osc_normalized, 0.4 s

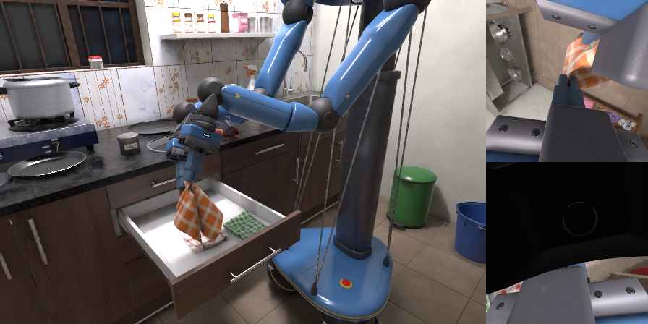R 671 38 841, 33 62 -71, 91 1 42, 7. L 669 101 888, 45 28 -85, -88 -5 -48, 3. Base. Camera 873 728 1182, -46 -81 -37, -86 50 -4

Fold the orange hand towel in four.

[-0.159, 0.127, -0.076, 0.331, 0.184, 0.032, 0.89, -0.149, 0.033, -0.004, 0.307, 0.133, 0.106, 0.91, 0.000, 0.000, 0.000]
